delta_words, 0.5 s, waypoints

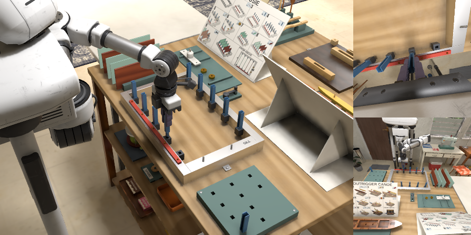R -35 872 998, 0 100 0, 50 0 -87, 13. Base. Camera 992, 0 65 76, 100 0 0

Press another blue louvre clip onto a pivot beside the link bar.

R down 5 tipaway 0 close 13 B500500500
